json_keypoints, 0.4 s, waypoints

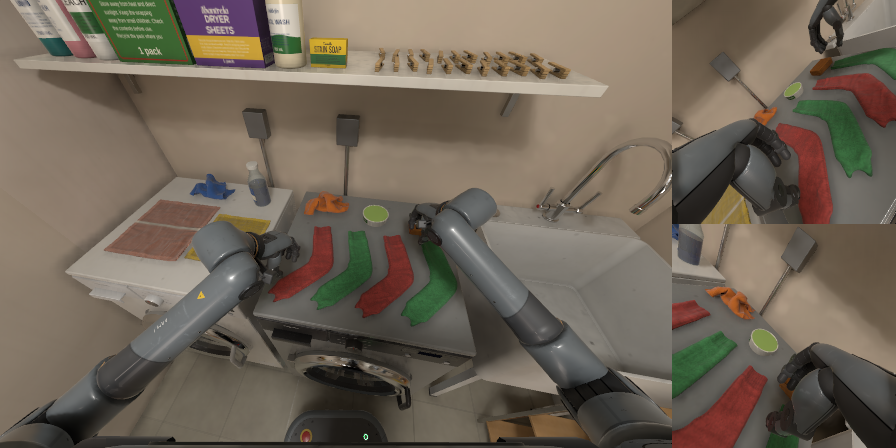R 578 -244 983, 4 1 -100, 100 8 4, 41, tips 17 17 124, 26 74 125, 6 75 125, -15 75 121. L 462 132 985, 3 -1 -100, -89 45 -3, 36, tips 17 -21 123, 26 -73 124, 6 -74 125, -15 -74 121. Base. Head 0 46. Camera 131 0 1477, 70 0 -72, 0 -100 0
{"right": {"points": [574.0, -245.4, 1102.7, 547.9, -246.1, 981.6, 608.8, -241.4, 983.9], "thumb": [17.1, 16.8, 123.8], "index": [26.0, 74.4, 124.9], "middle": [5.6, 74.5, 124.6], "ring": [-15.1, 74.7, 121.2]}, "left": {"points": [458.8, 134.0, 1105.4, 437.4, 144.9, 984.5, 487.5, 119.9, 986.4], "thumb": [16.8, -21.0, 123.0], "index": [25.9, -73.2, 124.4], "middle": [5.6, -73.8, 124.5], "ring": [-15.0, -74.1, 121.1]}, "base": [0.0, 0.0, 0.000], "head": [0.001, 0.799]}

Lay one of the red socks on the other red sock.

{"right": {"points": [603.1, -226.6, 1078.3, 577.8, -226.5, 957.8, 632.7, -223.4, 958.9], "thumb": [17.1, 20.3, 123.8], "index": [26.0, 72.1, 124.4], "middle": [5.6, 73.9, 124.7], "ring": [-15.4, 74.1, 121.2]}, "left": {"points": [446.1, 66.4, 1085.2, 423.9, 82.0, 964.8, 471.6, 49.7, 965.6], "thumb": [16.9, -19.9, 123.5], "index": [25.9, -73.1, 124.4], "middle": [5.6, -73.6, 124.6], "ring": [-15.5, -74.7, 121.1]}}
